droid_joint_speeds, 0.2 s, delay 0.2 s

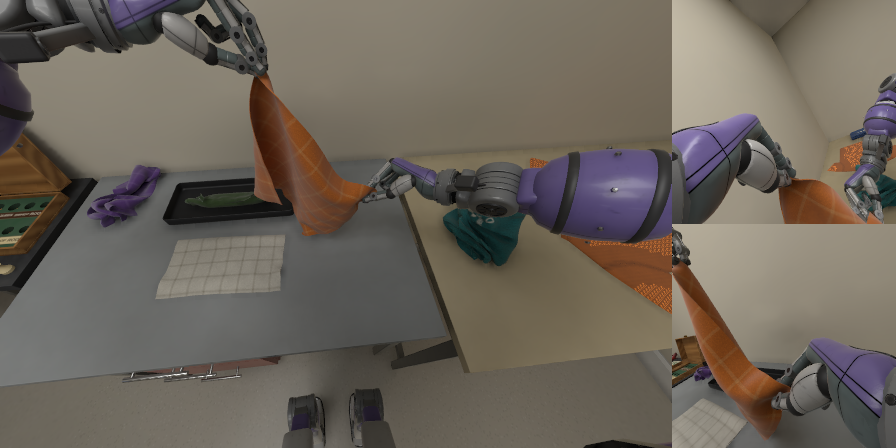R joints 106 68 -114 117 51 2 79, 459 -100 988, -5 79 -61, 97 19 16, 0, tips 18 40 125, 25 50 126, 6 43 123, -10 43 56. L joints 90 56 -49 107 124 -44 -29, 491 68 1221, 13 -67 -73, -33 67 -67, 0, tips 11 -42 124, 21 -45 124, 6 -51 127, -10 -43 55. Torso joints 464. Base. Head -5 55. Camera 143 -6 1340, 57 -5 -82, -9 -100 0

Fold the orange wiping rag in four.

[0.09, 0.28, 0.41, 0.37, -0.24, -0.67, 0.02, 1.00, 0.000, 0.000, 0.000, 0.000, 0.000, 0.000, 0.000, 0.000, 0.000, 0.000, 0.000, 0.000, 0.16, 0.40, -0.27, 0.38, -0.68, 0.37, 0.98, 1.00, 0.000, 0.000, 0.000, 0.000, 0.000, 0.000, 0.000, 0.000, 0.000, 0.000, 0.000, 0.000, 0.000, 0.000, 0.000, 0.00, 0.00, 0.00]
